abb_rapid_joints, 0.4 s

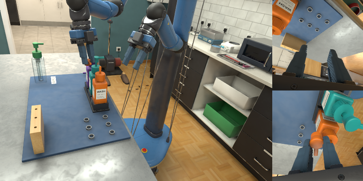R joints -36 46 58 14 -99 -66, 551 193 235, -8 24 -97, -97 -26 2, 24. L joints 18 -11 139 0 -93 0, 433 327 257, 55 17 -82, -30 95 0, 42. Torso joints 832. Base. Camera 830 881 532, -54 -68 -50, -82 57 12
T_ROB_R: MoveAbsJ [-36.0,46.0,58.0,14.2,-99.1,-65.8], vmax, fine, tool0;
T_ROB_R: g_MoveTo 23.6;
T_ROB_L: MoveAbsJ [17.6,-10.7,138.9,-0.1,-93.1,-0.1], vmax, fine, tool0;
T_ROB_L: g_MoveTo 42.4;
Set_torso [831.9];
Set_base [0.0,0.0,0.0];

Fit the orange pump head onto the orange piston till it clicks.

T_ROB_R: MoveAbsJ [-40.6,49.3,53.4,15.7,-103.8,-93.1], vmax, fine, tool0;
T_ROB_R: g_MoveTo 13.7;
T_ROB_L: MoveAbsJ [17.4,-10.7,138.9,-0.2,-93.2,0.0], vmax, fine, tool0;
